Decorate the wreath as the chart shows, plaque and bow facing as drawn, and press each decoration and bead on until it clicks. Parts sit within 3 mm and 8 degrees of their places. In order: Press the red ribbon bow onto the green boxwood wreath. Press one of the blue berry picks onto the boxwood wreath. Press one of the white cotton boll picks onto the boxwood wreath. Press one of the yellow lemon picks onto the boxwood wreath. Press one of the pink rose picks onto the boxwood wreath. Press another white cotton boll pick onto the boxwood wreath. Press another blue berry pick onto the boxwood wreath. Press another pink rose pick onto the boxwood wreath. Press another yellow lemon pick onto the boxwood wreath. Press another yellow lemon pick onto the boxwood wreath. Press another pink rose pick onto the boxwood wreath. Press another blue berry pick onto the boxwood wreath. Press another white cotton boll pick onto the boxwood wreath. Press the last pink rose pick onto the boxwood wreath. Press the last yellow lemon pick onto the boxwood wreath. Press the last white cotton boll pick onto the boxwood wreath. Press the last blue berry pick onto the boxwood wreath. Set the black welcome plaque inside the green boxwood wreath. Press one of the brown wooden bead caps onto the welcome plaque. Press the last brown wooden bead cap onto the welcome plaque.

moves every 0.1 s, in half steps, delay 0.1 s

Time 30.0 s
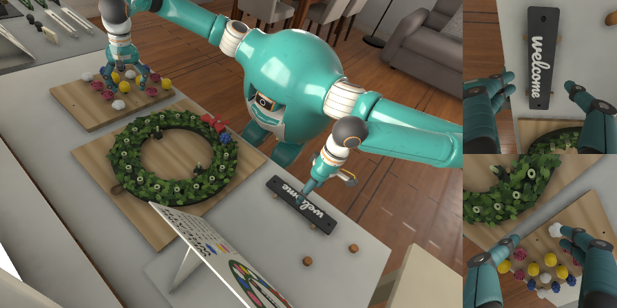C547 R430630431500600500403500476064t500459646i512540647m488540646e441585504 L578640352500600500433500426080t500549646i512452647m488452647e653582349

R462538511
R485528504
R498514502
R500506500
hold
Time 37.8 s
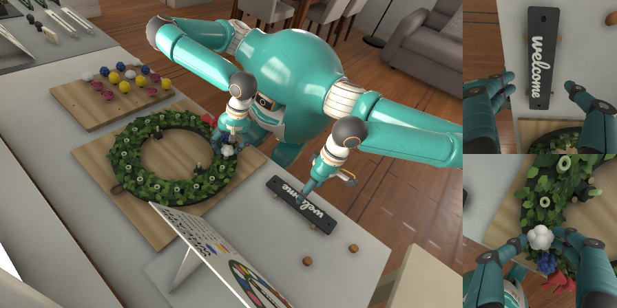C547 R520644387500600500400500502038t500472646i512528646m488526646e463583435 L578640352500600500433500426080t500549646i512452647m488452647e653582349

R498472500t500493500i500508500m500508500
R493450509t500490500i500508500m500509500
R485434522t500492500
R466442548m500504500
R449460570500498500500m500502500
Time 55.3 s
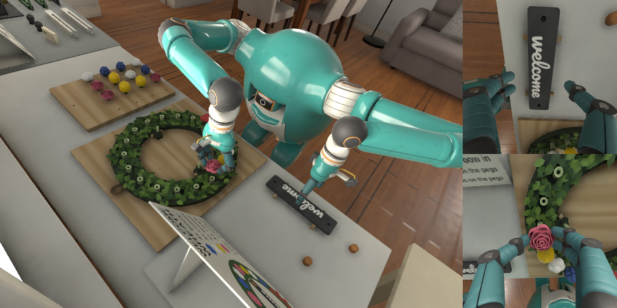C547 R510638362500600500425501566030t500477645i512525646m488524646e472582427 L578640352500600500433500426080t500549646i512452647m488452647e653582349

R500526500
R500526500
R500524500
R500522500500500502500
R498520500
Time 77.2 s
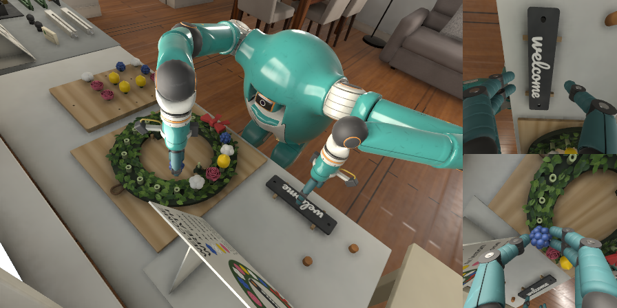C547 R486624349500600500485500599029t500477645i512523646m488523647e481581422 L578640352500600500433500426080t500549646i512452647m488452647e653582349

R500504498
hold
hold
hold
R498512500
R498528500
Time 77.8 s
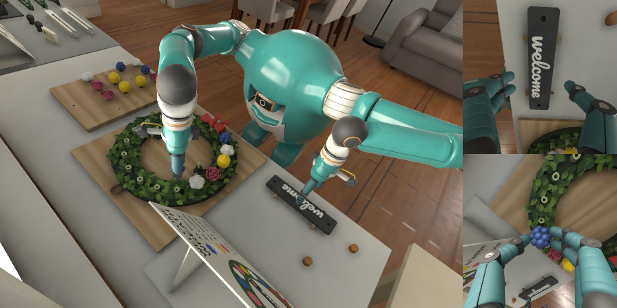C547 R486626348500600500485500599029t500477645i512523646m488523647e481581422 L578640352500600500433500426080t500549646i512452647m488452647e653582349

R498546502
R500556502
R500552502
R500540500
R500532500
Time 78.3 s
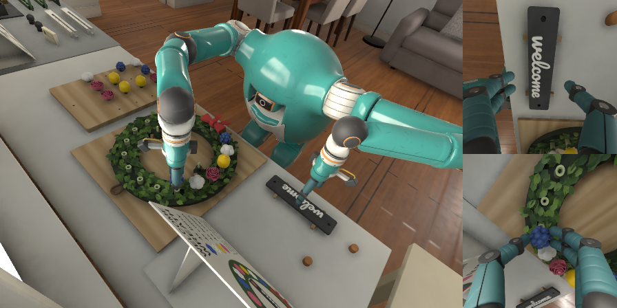C547 R486638349500600500485500599029t500477645i512523646m488523647e476588423 L578640352500600500433500426080t500549646i512452647m488452647e653582349

R500528500
R500516500
hold
hold
R500506498t500511496i500491497m500490497
R500510498t500521492i500483495m500483494
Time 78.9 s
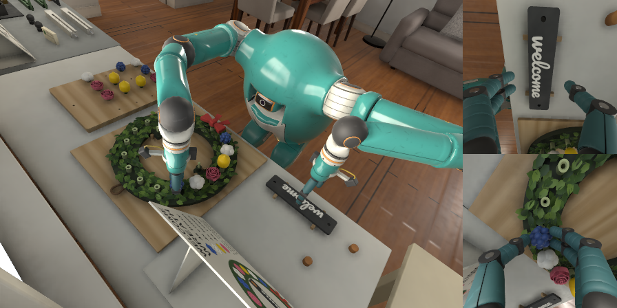C547 R486642349500600500485500599029t500477645i512523646m488523647e476590423 L578640352500600500433500426080t500549646i512452647m488452647e653582349

R498514500t500529486i500477491m500476490
R498514500t500529486i500477491
R498520500m500475491
R498524498t500528487
R498524498
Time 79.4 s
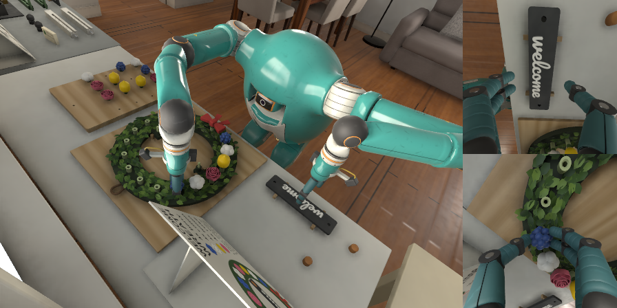C547 R486644349500600499485501599027t500479644i512522646m488523646e475591423 L578640353500600500433500426080t500549646i512452647m488452647e653582349

hold
hold
R498510498t500515495i500488497m500487497
R498500498t500499500i500499500m500499500
R498498498t500499500i500501500m500501500
R498494500t500497500i500502500m500502500
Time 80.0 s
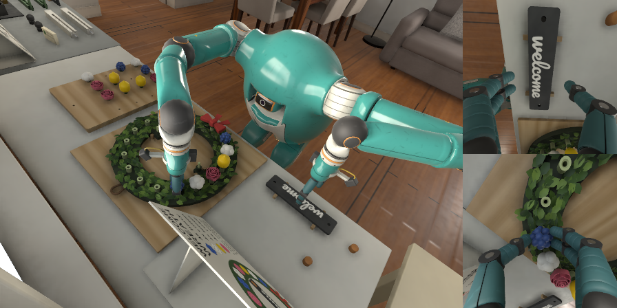C547 R486644349500600500485500599031t500477645i512525646m488525647e476591423 L578640352500600500433500426080t500549646i512452647m488452647e653582349

R498484500t500497500i500503500m500502500
R498468502t500491500i500507500m500507500
R493448511t500484501i500514500m500514500
R481434526t500486501
R459444551t500491500i500509500
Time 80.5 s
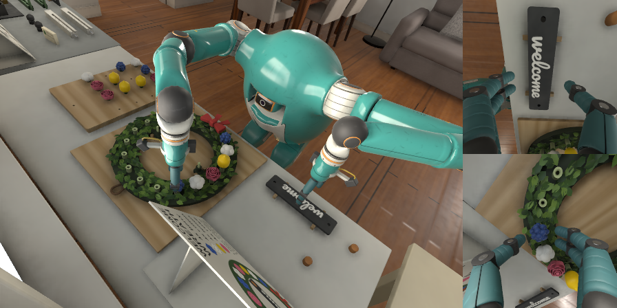C547 R484633351500600500485500599057t500463645i512536646m488537647e474585425 L578640352500600500433500426080t500549646i512452647m488452647e653582349

R441464573t500496500
R431482584502502498500
R433492586
R433498586500502498500
R433500586500502500500
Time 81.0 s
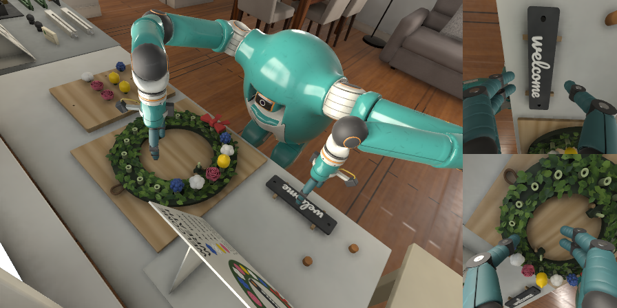C547 R466628373500600499487501599064t500459645i512540646m488540647e453583447 L578640352500600500433500426080t500549646i512452647m488452647e653582349

R431500586502504500500
R431500584
R431502586e467496589
R433500586500502500500
R433500584500504500500
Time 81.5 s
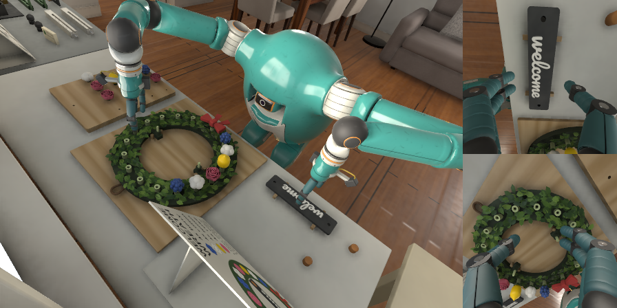C547 R447628397500600499489501599064t500459645i512540646m488540647e443583471 L578640352500600500433500426080t500549646i512452647m488452647e653582349

R431502584
R431500586502502498500
R433500586502504498500
R433500584500504500500
R431502586
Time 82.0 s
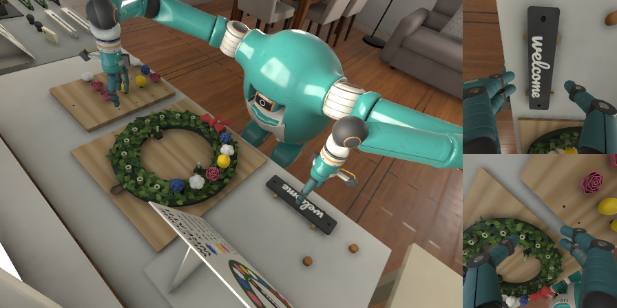C547 R428628421501600500492500600064t500459645i512540646m488540647e440584494 L578640352500600500433500426080t500549646i512452647m488452647e653582349

R431504586500502502500
R433510582e510496564
R441524573502502500500
R450534562
R471538539500502500500
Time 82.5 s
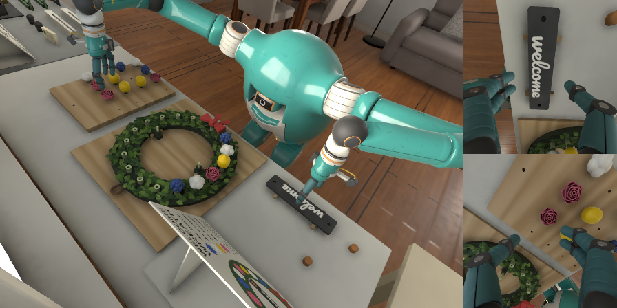C547 R411633442500600500494500600064t500459645i512540646m488540647e442585509 L578640352500600500433500426080t500549646i512452647m488452647e653582349

R488530515
R498516504
hold
R500502500
hold
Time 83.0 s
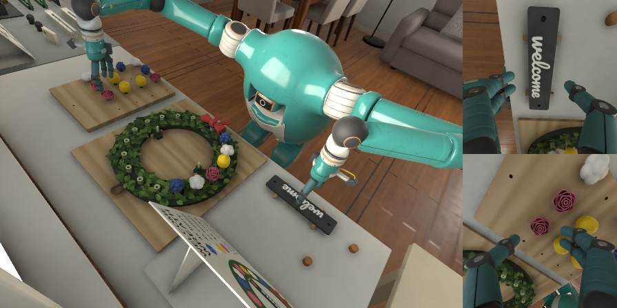C547 R409637444500600500494500600064t500459645i512540646m488540647e442586511 L578640352500600500433500426080t500549646i512452647m488452647e653582349

hold
hold
R500512498t500505500i500495500m500495500
R500528498
R500540498t500505500i500495500m500495500
R500544498t500505500i500495500m500495500
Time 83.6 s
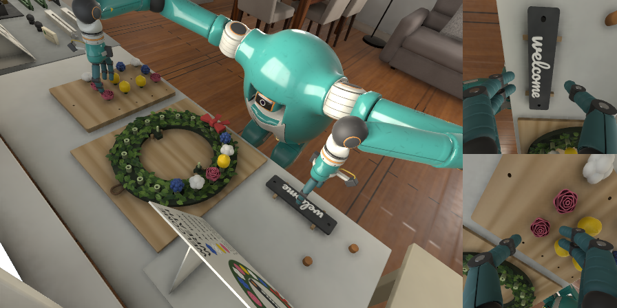C547 R409641444500600500494500600056t500463646i512537646m488537647e442587511 L578640352500600500433500426080t500549646i512452647m488452647e653582349

R498540500t500505500i500495500m500495500
R498532500t500505500i500495500m500495500
R500520500t500505500i500495500m500495500
R500512500t500505500i500495500m500495500
Rt500505500i500495500m500495500
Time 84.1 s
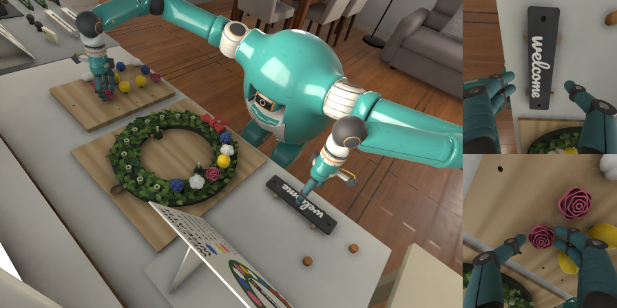C547 R409650444500600500494500600043t500470646i512530647m488530647e442589512 L578640352500600500433500426080t500549646i512452647m488452647e653582349

Rt500505500i500495500m500495500
Rt500501500i500501500m500494500
Rt500511497i500492498m500492498
Rt500523491i500483495m500483494
Rt500532486i500476492m500476491
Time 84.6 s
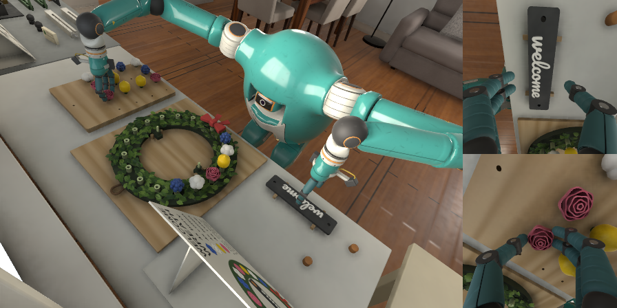C547 R409650444500600500494500600035t500474645i512526646m488526647e442589512 L578640352500600500433500426080t500549646i512452647m488452647e653582349

R500498500
R500488500i500476492m500476491
R502472500m500475491
R502446496
R507424491
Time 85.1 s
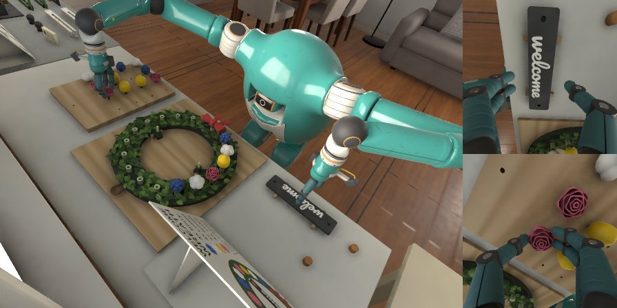C547 R409643444500600500494500600034t500475645i512526646m488526647e442588511 L578640352500600500433500426080t500549646i512452647m488452647e653582349

R520416472500502500500e499476476
R532420452502504500500
R542434435502506500500
R550454424500506500500
R555468416500508500500
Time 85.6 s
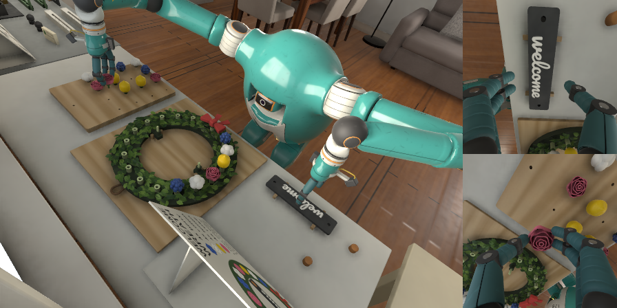C547 R419624429500600500498500600034t500475645i512526646m488526647e441583499 L578640352500600500433500426080t500549646i512452647m488452647e653582349

R557480412500508498500
R559488411500506498500
R559496411500506500500e508488422
R558498408500508500500
R557498410500508500500
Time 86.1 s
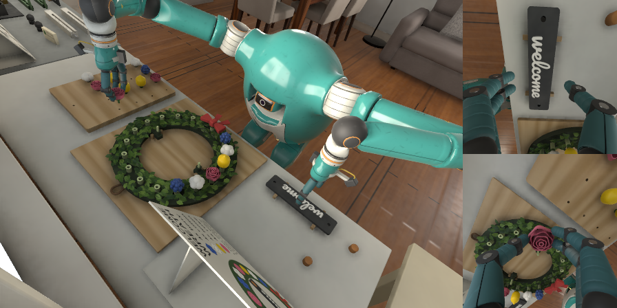C547 R435621405500600500506500600034t500475645i512526646m488526647e442581477 L578640352500600500433500426080t500549646i512452647m488452647e653582349

R559500411500508500500
R559500411500506500500
R557502410498506500500
R557500412498508500500
R557500412500508502500
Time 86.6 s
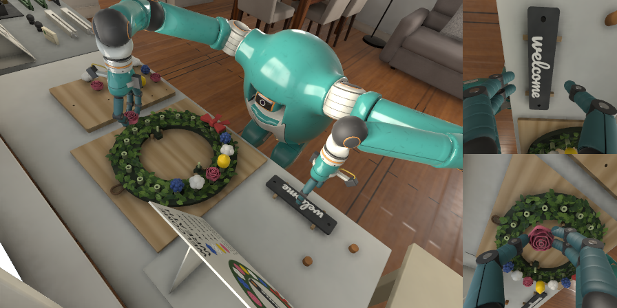C547 R451621380501600500513500599034t500475645i512526646m488526647e450580453 L578640352500600500433500426080t500549646i512452647m488452647e653582349

R559500411500506502500
R559500411498506500500
R557502412498508500500
R552504418
R547510427498504502500
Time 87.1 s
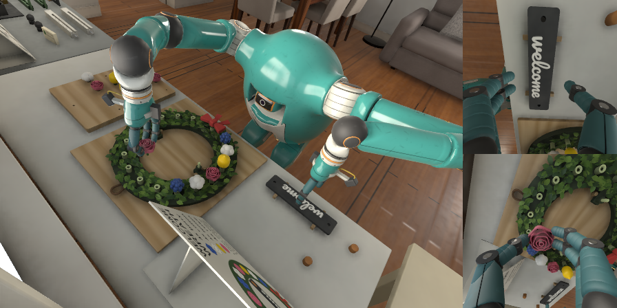C547 R467622357501600501518499598034t500475645i512526646m488526647e471580429 L578640352500600500433500426080t500549646i512452647m488452647e653582349

R532514450
R515516474
R503510490500500500500
hold
hold
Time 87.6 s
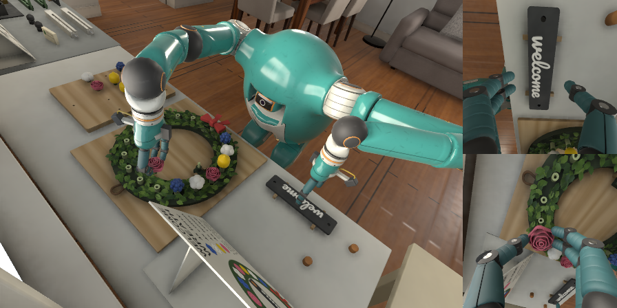C547 R472625349500600500520500598034t500475645i512526646m488526647e481582422 L578640352500600500433500426080t500549646i512452647m488452647e653582349

hold
hold
R500514500
R500530502
R500546502
R500554502
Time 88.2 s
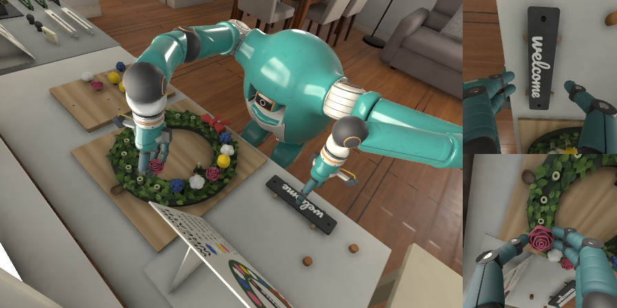C547 R472629349500600500520500598034t500475645i512526646m488526647e477585423 L578640352500600500433500426080t500549646i512452647m488452647e653582349

R500552500
R500542500
R500532500
R500526500
R498524500
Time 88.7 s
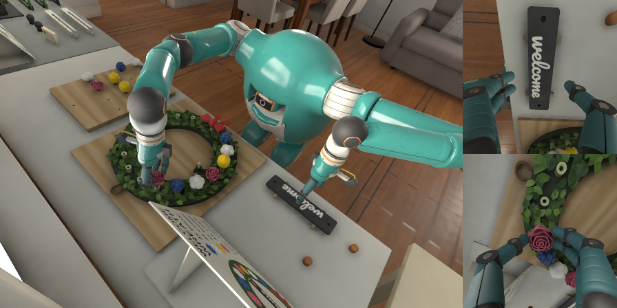C547 R472641350500600500519500598034t500475645i512526646m488526647e474590424 L578640352500600500433500426080t500549646i512452647m488452647e653582349

R500524500
R500524500
R500524500
R500526500
hold
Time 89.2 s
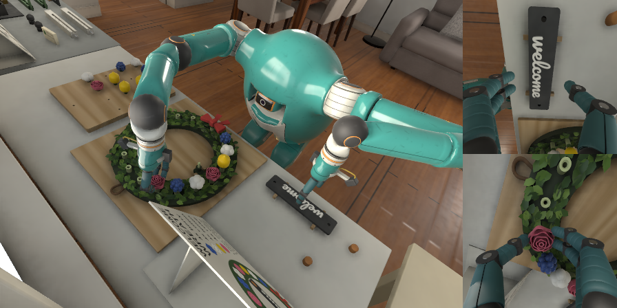C547 R472644350500600499520501598034t500475645i512526646m488526646e473592425 L578640353500600500433500426080t500549646i512452647m488452647e653582349

hold
R500510500t500516495i500488497m500487497
R500500500t500499500i500499500m500499500
R500496498t500499500i500501500m500501500
R502494500t500498500i500502500m500502500
R502484500t500497500i500503500m500503500
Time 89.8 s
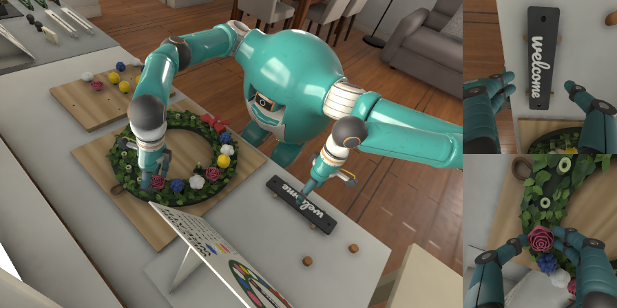C547 R472644350500600500520500598038t500472645i512528646m488528647e473592424 L578640352500600500433500426080t500549646i512452647m488452647e653582349

R500468502t500492500i500508500m500508500
R494446513t500490500i500509500m500509500
R484432528
R469444557i500503500
R455464583500502500500
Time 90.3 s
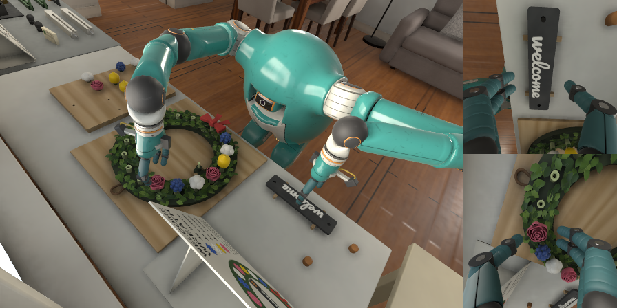C547 R470631354500600500519500598057t500462645i512537646m488536647e467584431 L578640352500600500433500426080t500549646i512452647m488452647e653582349

R448484596
R450492597
R450498597502502498500e440492593
R448500596502504498500e448496594
R448500598e456498593
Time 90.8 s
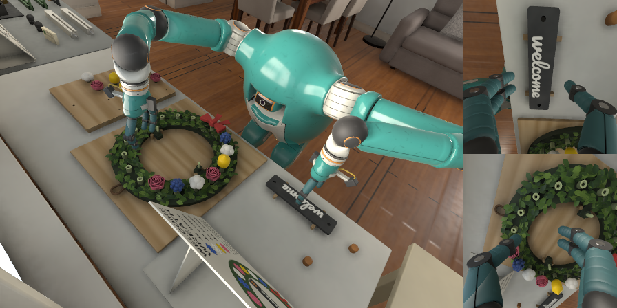C547 R455628380500600499522501598058t500461645i512537646m488537647e448583457 L578640352500600500433500426080t500549646i512452647m488452647e653582349

R448502598502502500500e464502596
R448502596502502500500
R450498595500502498500
R450500597500504498500
R448502596
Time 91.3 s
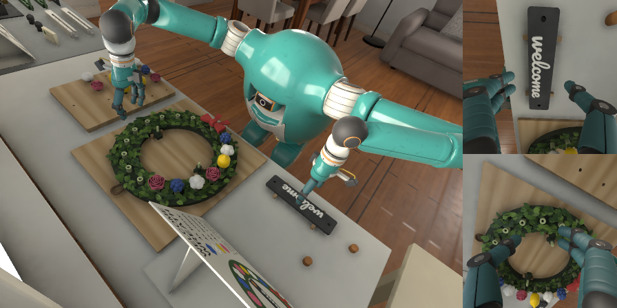C547 R441628407500600499524501597058t500461645i512537646m488537647e440584484 L578640352500600500433500426080t500549646i512452647m488452647e653582349

R448500596
R450500597502502500500
R450500597
R448500596500502500500
R448500596500504500500
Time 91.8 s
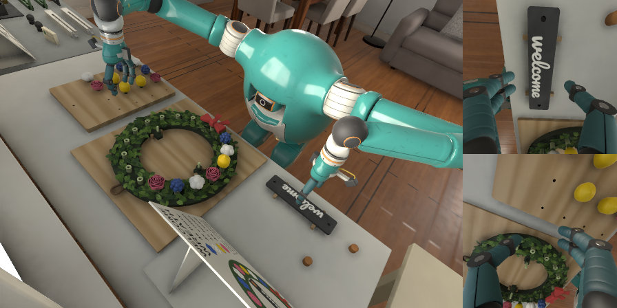C547 R427628434500600500526500597058t500461645i512537646m488537647e442584508 L578640352500600500433500426080t500549646i512452647m488452647e653582349

R448502596
R448504596500502500500
R450508595500502500500
R453518587
R461528572
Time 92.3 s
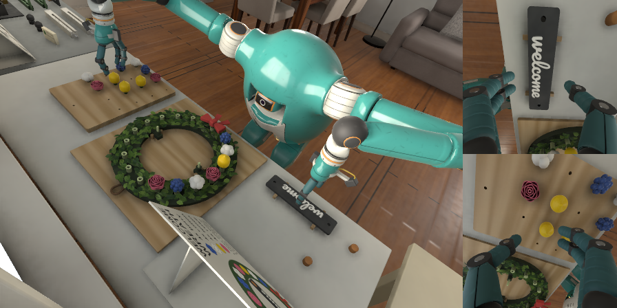C547 R412629460500600499528500596058t500461645i512537646m488537647e449583526 L578640352500600500433500426080t500549646i512452647m488452647e653582349

R474532545
R489528521
R497516506
R500504502500502502500
hold
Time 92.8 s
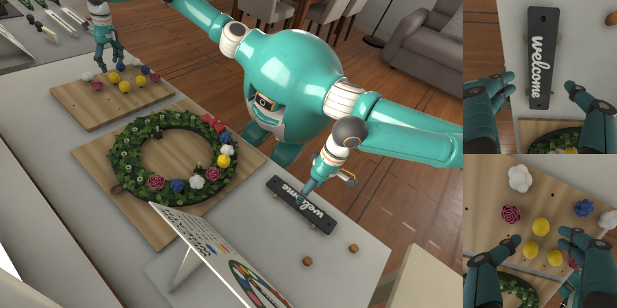C547 R408635469500600500528500596058t500461645i512537646m488537647e451582530 L578640352500600500433500426080t500549646i512452647m488452647e653582349

R500500500
hold
hold
R500514498t500505500i500495500m500495500
R500528498502500498500
R502540500i500495500m500495500
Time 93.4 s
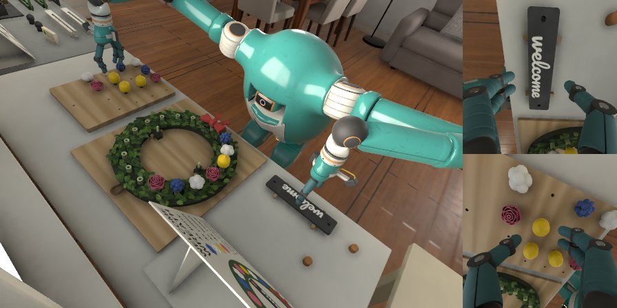C547 R408638468500600500529500596054t500464645i512535646m488535647e451583530 L578640352500600500433500426080t500549646i512452647m488452647e653582349

R500544500500500500500t500504500i500495500m500495500
R500540500t500504500i500495500m500495500
R500530500t500504500i500495500m500495500
R500520500t500504500i500495500m500495500
R500510500t500504500i500495500m500495500
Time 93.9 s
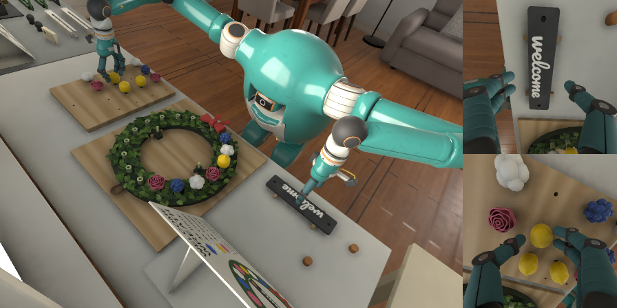C547 R408648469500600500529500596041t500469645i512528646m488528647e451584530 L578640352500600500433500426080t500549646i512452647m488452647e653582349

R500504500t500504500i500495500m500495500
Rt500504500i500495500m500495500
Rt500504500i500495500m500495500
Rt500499500i500499500m500499500
Rt500510497i500493498m500492497
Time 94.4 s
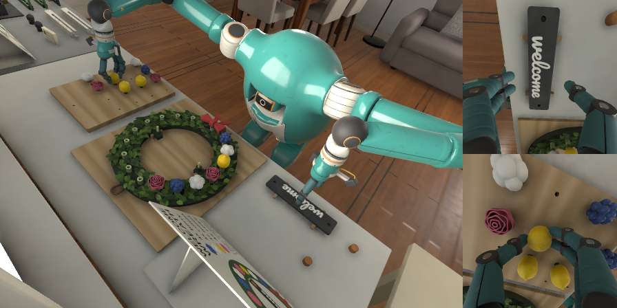C547 R408648469500600500529500596031t500474645i512522647m488522647e451584530 L578640352500600500433500426080t500549646i512452647m488452647e653582349

Rt500522492i500484494m500483494
R500498500t500530487i500477491m500477491
R500488500m500477491
R500472500t500528487i500477491m500476490
R502446496
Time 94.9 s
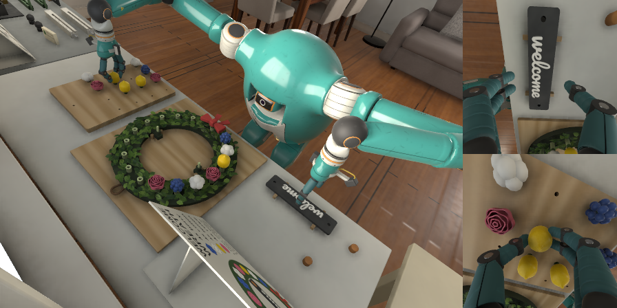C547 R408647469500600500529500596027t500477644i512521646m488521646e451584530 L578640352500600500433500426080t500549646i512452647m488452647e653582349

R505424491
R514418469500502500500
R523420448500504500500e484490464
R531436429500504498500e476492449
R539448412500506500500e472494434
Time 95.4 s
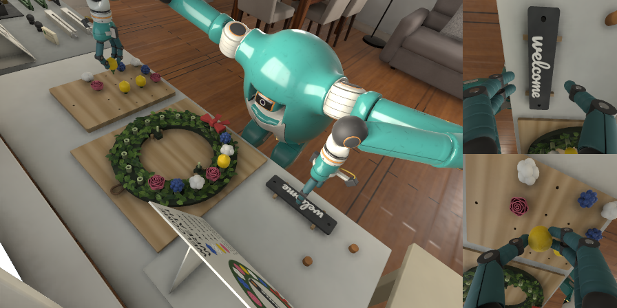C547 R411627460500600500531500595026t500477644i512521646m488521646e448582523 L578640352500600500433500426080t500549646i512452647m488452647e653582349

R542470406502506500500
R542480404500506500500
R542490404500508498500
R542494402500508498500
R542498402500506500500
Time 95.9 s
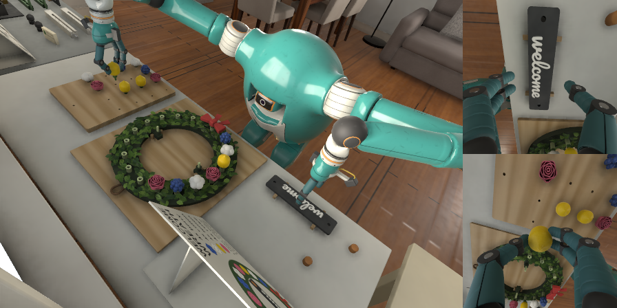C547 R423620434500600500537499593026t500477644i512521646m488521646e441582502 L578640352500600500433500426080t500549646i512452647m488452647e653582349

R544500403500506500500e495494413
R544500403500506500500e501492411
R544500403498506500500e505496410
R542500402498506500500e511496409
R542500402500506500500
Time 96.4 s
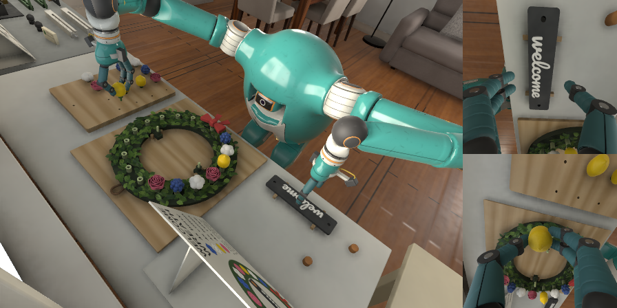C547 R436620407501600500542499591026t500477644i512521646m488521646e442581477 L578640352500600500433500426080t500549646i512452647m488452647e653582349

R542500402500506502500
R542500402500508502500
R544500403498508500500
R544500403498506500500
R542500402498506500500
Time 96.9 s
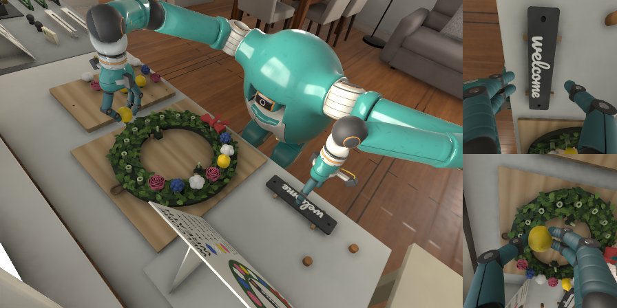C547 R448620380501600500548499588026t500477644i512521646m488521646e452580450 L578640352500600500433500426080t500549646i512452647m488452647e653582349

R542500404498506502500
R539506410500504502500
R534510422500502500500
R523514446
R512514471498502502500
